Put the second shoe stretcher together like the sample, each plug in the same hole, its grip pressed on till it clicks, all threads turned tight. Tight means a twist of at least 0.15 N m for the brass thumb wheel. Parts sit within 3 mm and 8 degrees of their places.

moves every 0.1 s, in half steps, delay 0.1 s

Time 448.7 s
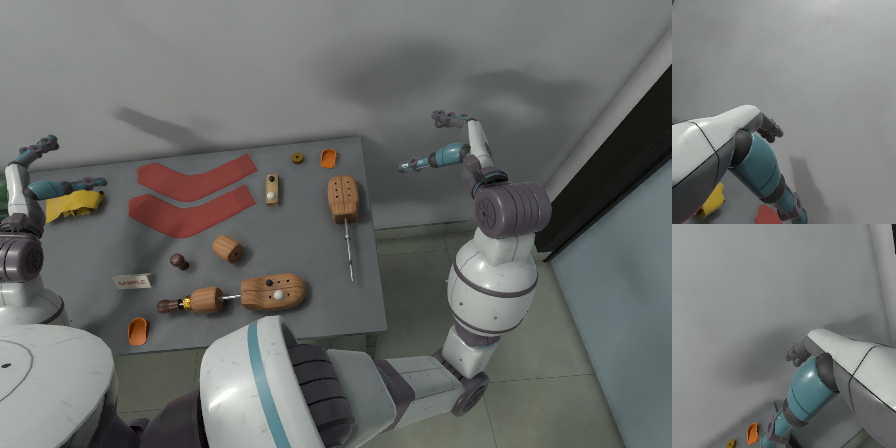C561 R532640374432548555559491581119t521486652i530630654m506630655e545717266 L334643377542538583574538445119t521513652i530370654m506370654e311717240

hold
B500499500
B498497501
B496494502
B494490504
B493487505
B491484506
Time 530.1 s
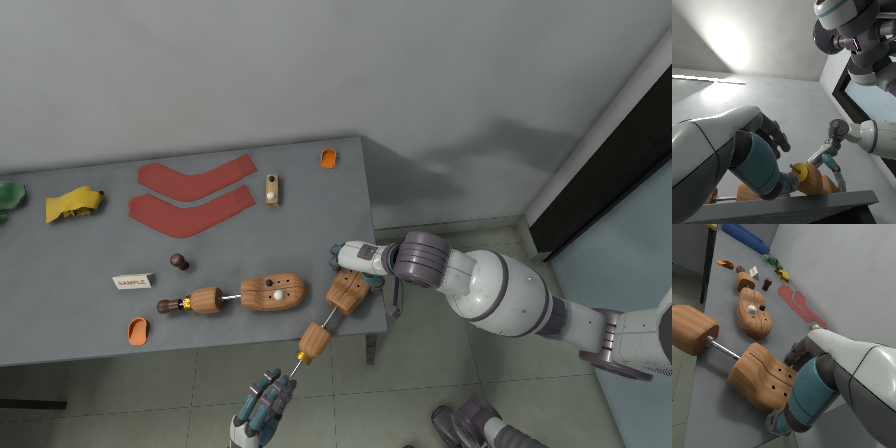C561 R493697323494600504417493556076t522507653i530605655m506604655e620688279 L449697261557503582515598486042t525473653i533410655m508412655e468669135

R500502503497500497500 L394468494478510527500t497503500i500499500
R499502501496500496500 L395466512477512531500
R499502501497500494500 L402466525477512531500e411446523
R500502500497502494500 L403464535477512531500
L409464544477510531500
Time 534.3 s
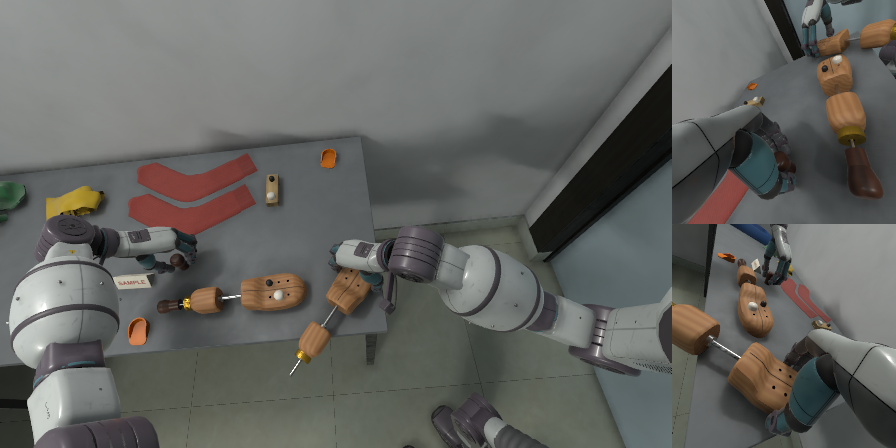C561 R493697323500600500418500557076t522507653i530605655m506604655e616688281 L378696336501600500417500445032t522468653i533417655m509415654e412620234

Lt500497500i500505500m500504500
Lt499497500i500505500m500504500
Lt499497500i500505500m500504500
Lt500496500i500505500m500504500
Lt500501500i500501500m500501500
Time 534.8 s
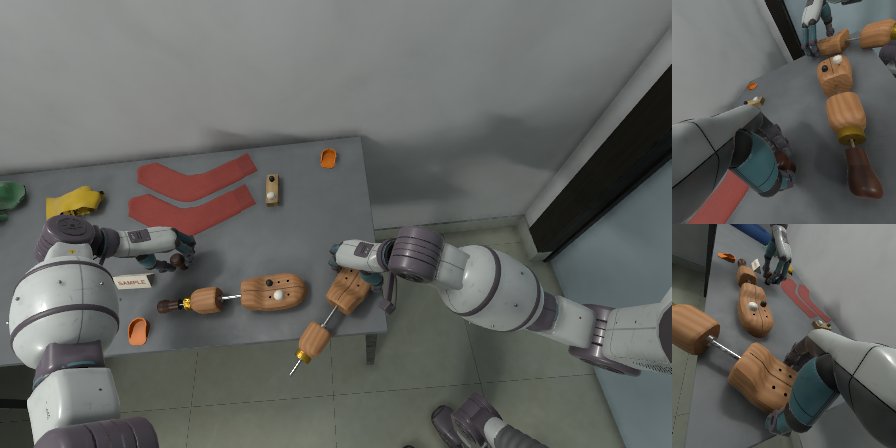C561 R493697323500600500418500557076t522507653i530605655m506604655e616688281 L379696336501600500417500445021t521464653i533424655m509421654e412620234

Lt501490497i499505498m500504498
Lt502478493i499510496m499509496
Lt503470490i498514495m499513495
L500496500m499512495
L501478499503502500500i497513495m500514494
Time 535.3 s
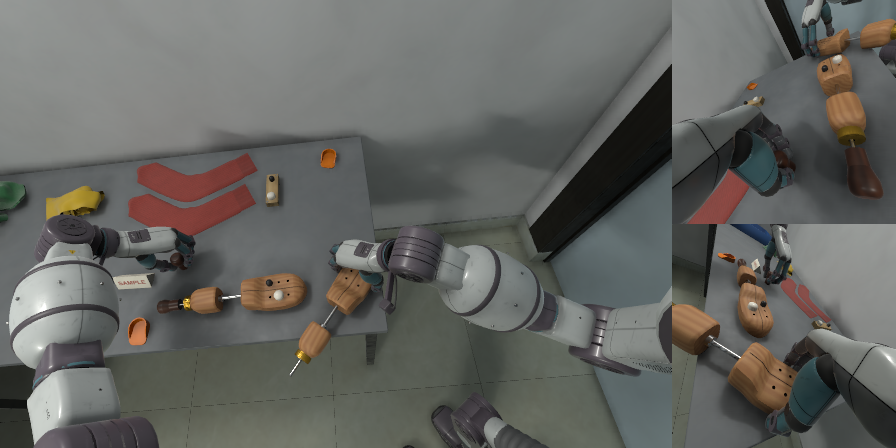C561 R493697323500600500418500557076t522507653i530605655m506604655e616688281 L379696336501600500417500445016t522460652i534426654m508422654e412620234

L503454494506502500500i497514495
L512436475516506496500
L523430452527510491500e472522391
L534440431534512486500
L544454421537512486500
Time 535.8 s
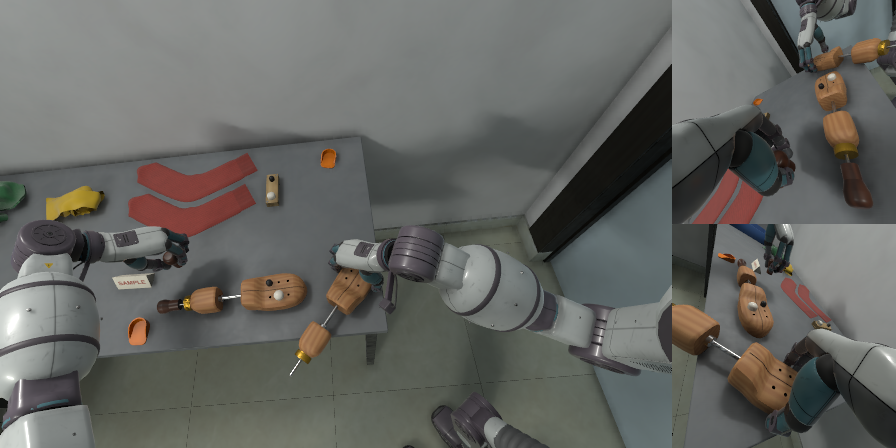C561 R493697323500600500417500556076t522507653i530605655m506604655e616688281 L382683330503599513414510450016t522460652i534426654m509422654e407621220

L548470417537514486500
L552480413538514485500
L551490412538514485500
L552496410538514485500
L554500412538514485500
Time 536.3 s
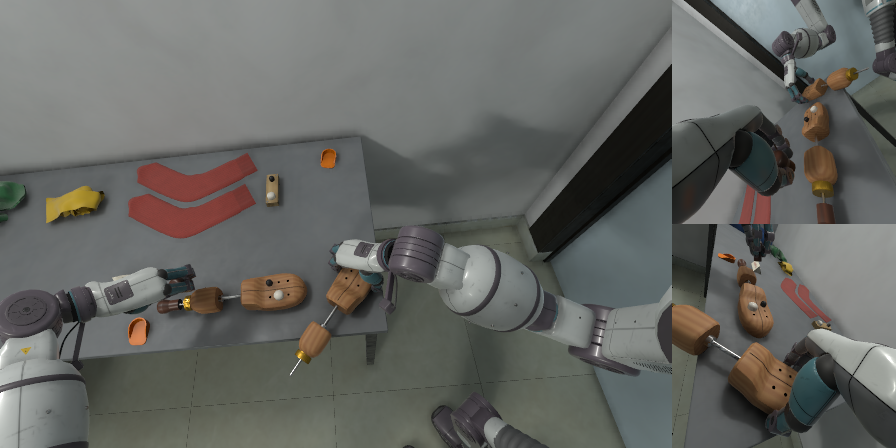C561 R493697323500600500417500556076t521507653i529605655m506604655e616688281 L396676310515589543411532467016t522460652i534426654m509422654e407630185

L555504413536514485500
L554506415537514486500
L554510415537514486500
L555514416538514485500
L556518417538514485500
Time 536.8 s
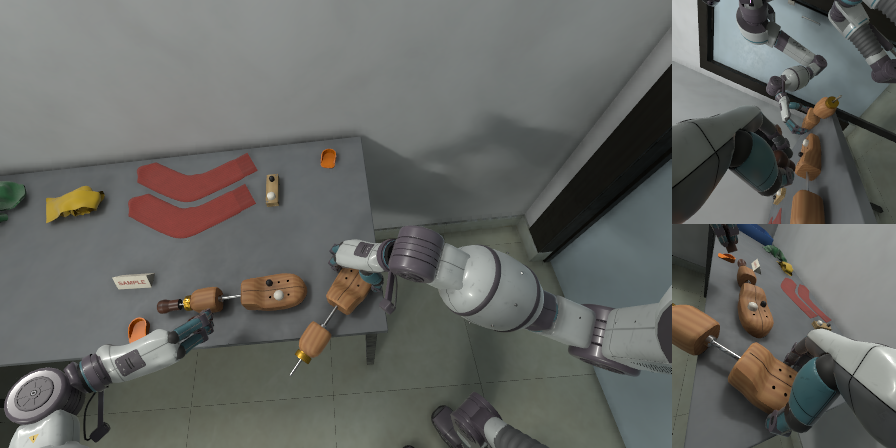C561 R493697323500600500417500557076t521507653i529605655m506604655e616688281 L412676287531566568413549493016t522460652i534426654m509422654e418636154

L558522419537514486500
L559524420537514486500
L559530423538514488500
L559534426538514488500
L562540432538514488500
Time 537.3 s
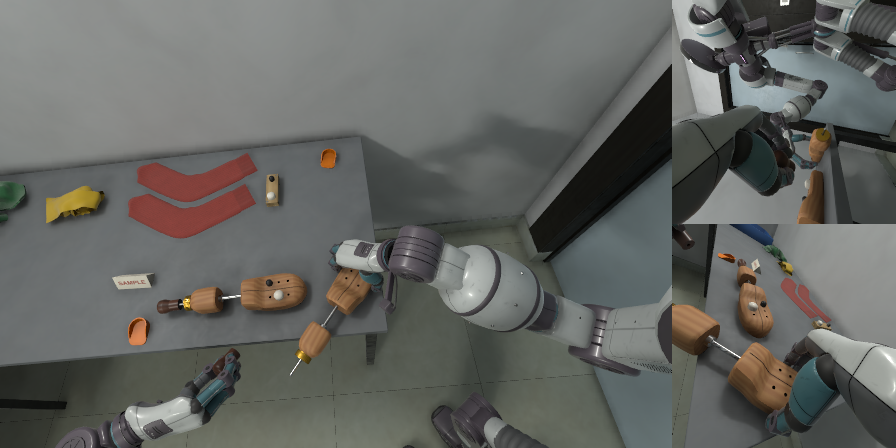C561 R493697323500600500417500556076t521507653i529605655m506604655e616688281 L427680269544540581418554517016t522460652i534426654m509422654e427640141

L565546437537514486500
L564554449536514488500
L559560463536514488500
L546556481528512492500
L533546496520508495500
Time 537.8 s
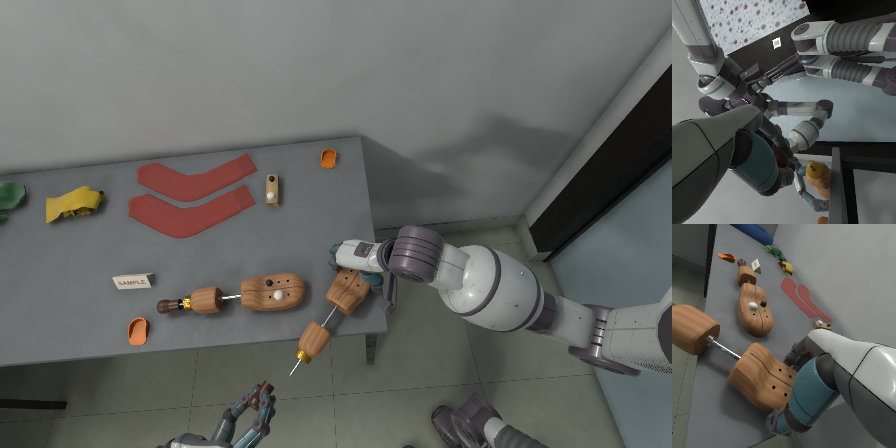C561 R493697323500600500417500557076t521507653i529605655m506604655e616688281 L444692256556507582427552545016t522460652i534426654m509422654e442654139

L517526503510504496500
L508514503504502499500
hold
L500504500500502500500
L500502500
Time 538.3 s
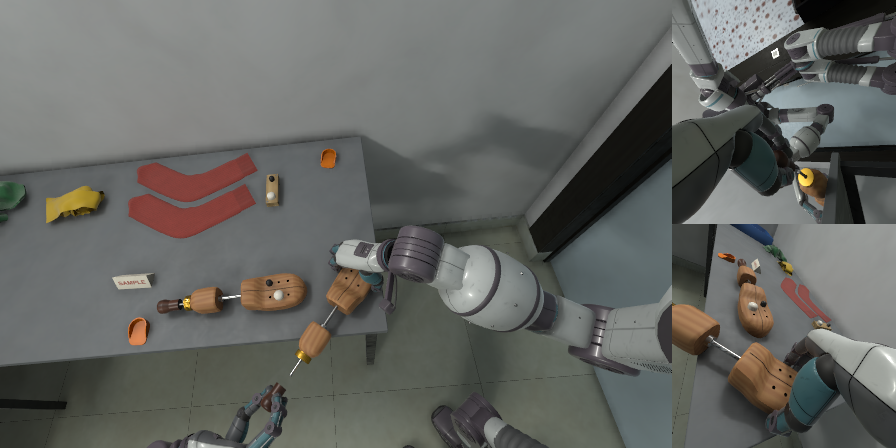C561 R493697323500600500417500556076t521507653i529605655m506604655e616688281 L446696256558502581429550550016t522460652i534426654m509422654e444658142

hold
hold
hold
L506504506
L511508514501498499500
L515510519
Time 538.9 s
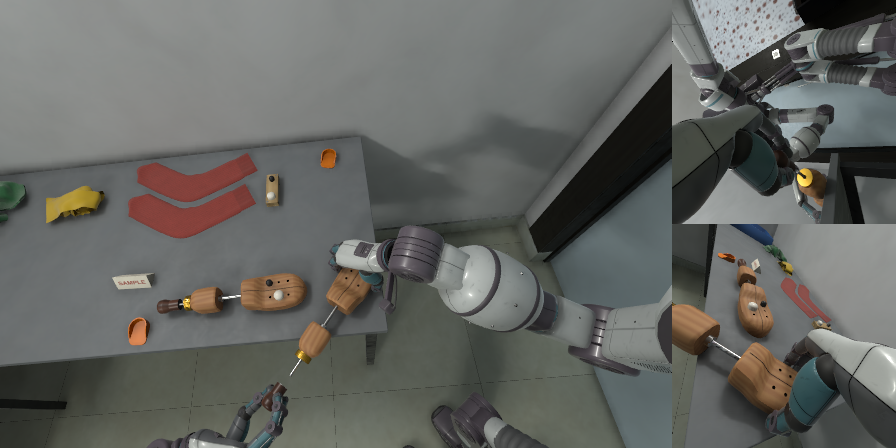C561 R493697323500600500417500557076t521507653i529605655m506604655e616688281 L447696257559502581430550550016t522460652i534426654m509422654e444658143

L515510519501498499500t501474490
L511506514
L510502510
L506498509
L506500509
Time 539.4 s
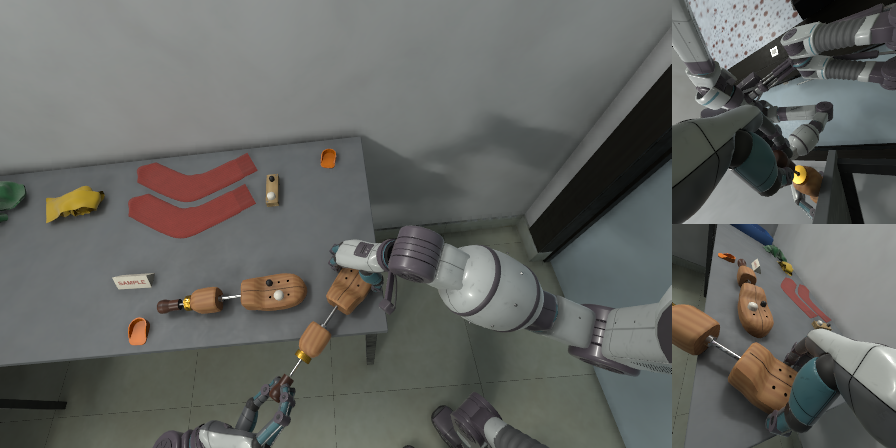C561 R493697323500600500417500556076t521507653i529605655m506604655e616688281 L450698261558500582429551550016t521460652i534426654m509422654e446661145

L504500507
L504500507
L503500506
L503500503
hold
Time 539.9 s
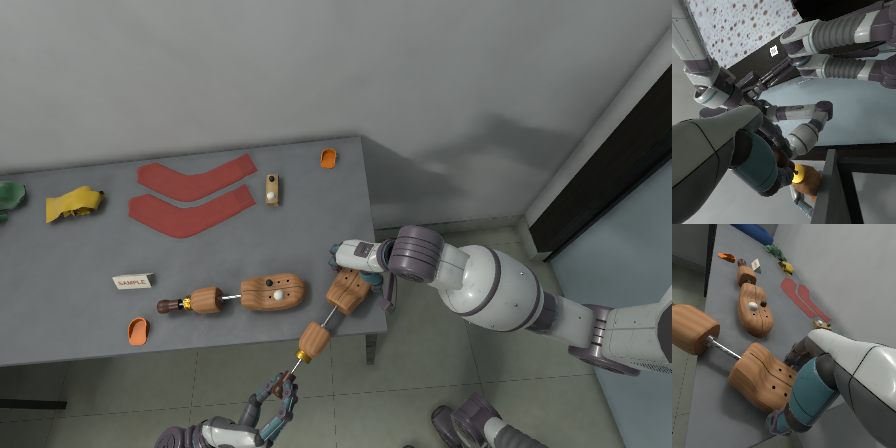C561 R493697323500600500417500556076t521507653i530605655m506604655e616688281 L451698263558500582429551550016t521460652i534426654m509422654e446661146

hold
Rt498532497 L504500507
L510500516e510512510
L514500520
L514500520
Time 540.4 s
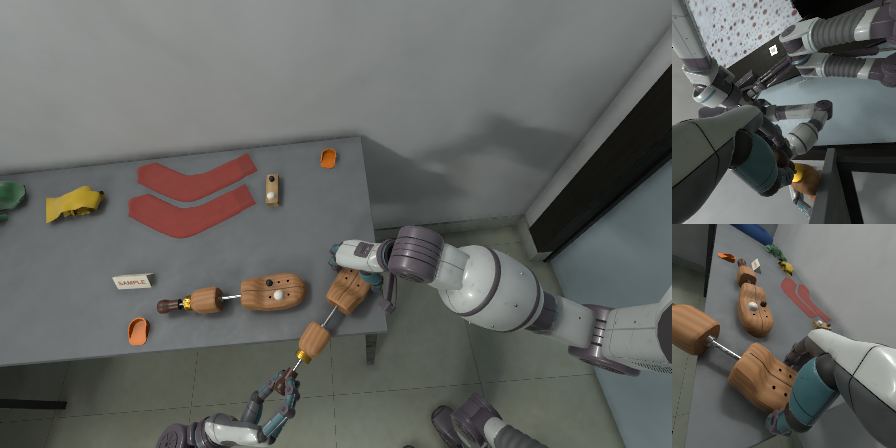C561 R493697323500600500418500557076t521507653i529605655m506604655e616688281 L453698264558500582429551550016t521460652i534426654m509422654e447662147

L514500520
L515500521t502475491
L517500523
Rt502531497m502487498 L518498524
L514498520
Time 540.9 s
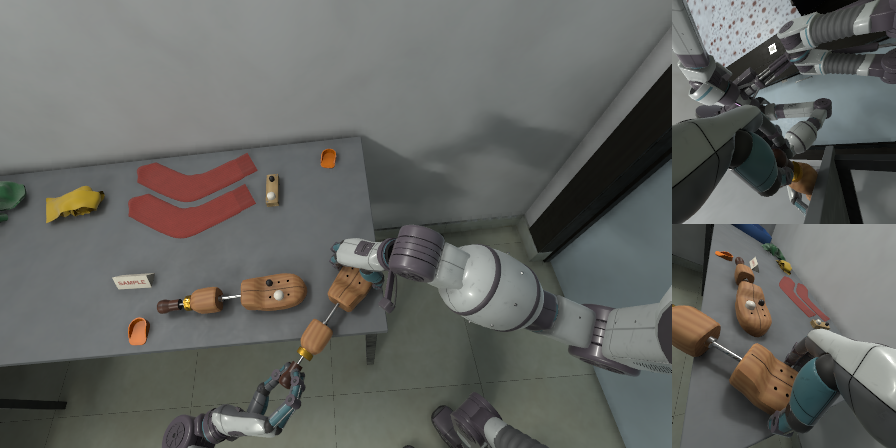C561 R493697324500600501418500557076t517508653i528605654m505605655e616688281 L455698268558500582429551550014t521459652i533428654m509423653e448664149

hold
Rt508532498 L499498499
L489498486
L483500477
L482500476
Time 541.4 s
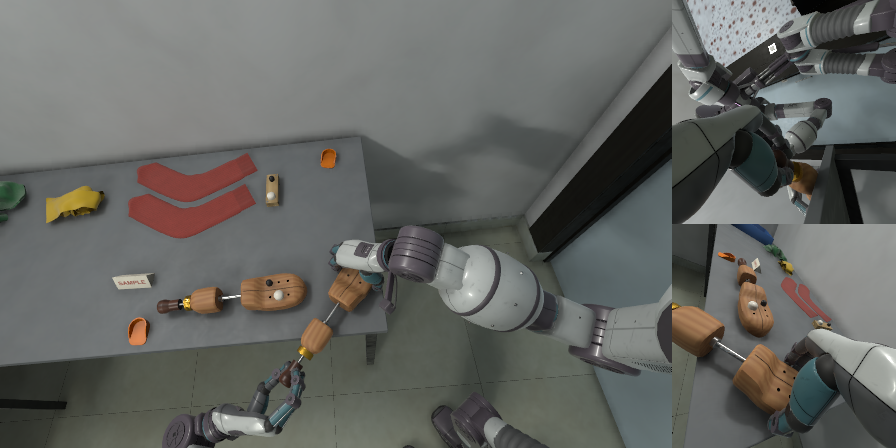C561 R493698323500600500417500556077t519507653i530605655m507605655e616688281 L455698268558500582429551550014t521460652i533428654m509423653e448664149

L486500480
hold
hold
Rt498532497
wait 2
L494500494500500500500t502487496i499505498m500507497
L496500496t500501500i500501500m500501500
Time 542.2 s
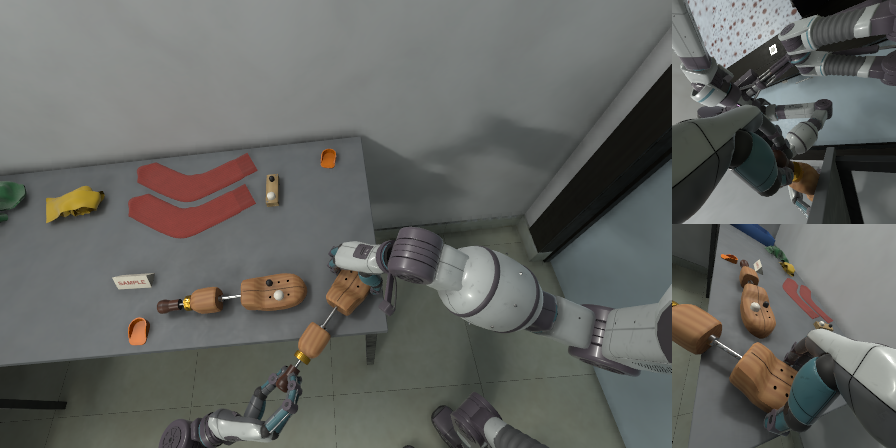C561 R492698322500600500417500556076t524507654i531605655m507604655e616688281 L454698266558500582430551550014t521460652i533428654m509423653e448664148

Li500499500m500499500
L499500496
L499500496t500499500i500499500m500499500
L497500497t500499499m500499499
L494500494t500503499i500495499m500495499
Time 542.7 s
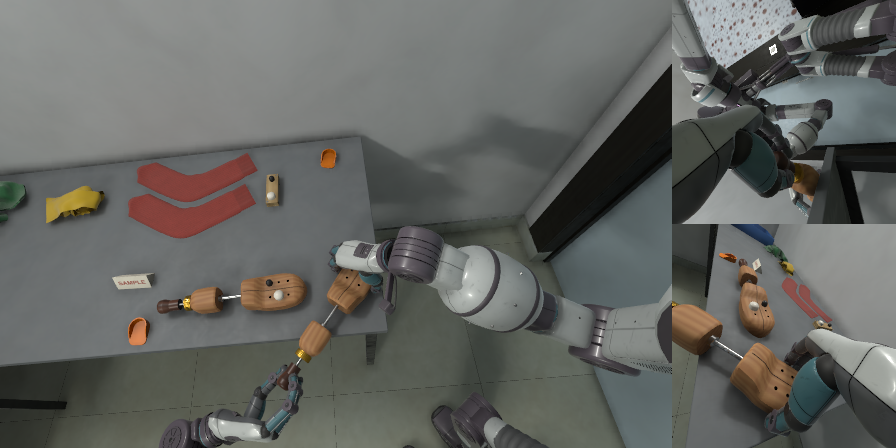C561 R493698322500600500417500556076t523507654i530605655m507604655e616688281 L454698266558500582430551550021t520464653i534426654m509420654e448664148

L493500493t501507500i500487500m500490500
Rt498532497m500487498 L488500481t501512501i500483500m500487501
L479500470t501511501i499484500
L467500454t500506500i500493500m500496500
L460500444t500502500m500501500
